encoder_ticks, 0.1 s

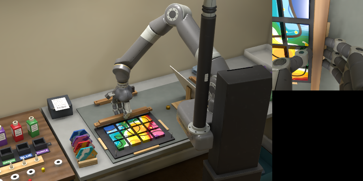R joints -15 51 31 103 -53 44 46, 479 343 69, 0 0 -100, 98 21 0, 20, tips 0 -22 175, 30 22 178, 0 22 178, -30 21 178. Torso joints 838. Base. Camera -1338 772 1363, 82 -23 -52, -27 -96 -1
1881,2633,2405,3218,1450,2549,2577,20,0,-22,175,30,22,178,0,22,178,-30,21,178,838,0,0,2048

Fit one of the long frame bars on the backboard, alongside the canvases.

1877,2629,2400,3225,1455,2542,2603,6,0,-5,169,30,12,175,0,12,175,-30,12,175,838,0,0,2048
